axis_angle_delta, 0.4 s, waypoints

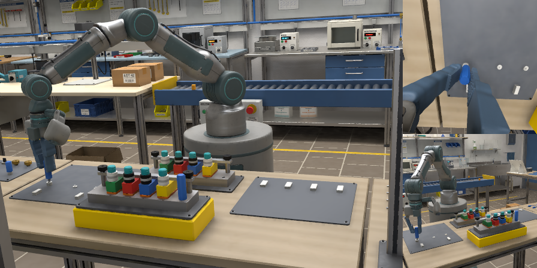R 493 -484 61, -1 0 -100, 40 92 0, 18. Base. Camera 1765 273 496, -95 -20 -25, -19 98 -6

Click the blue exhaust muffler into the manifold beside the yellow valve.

position: 0.0 3.0 7.7; rotation: -0.01 -0.01 1.00 8.1; gripper: 0.9
base: 0.0 0.0 0.0
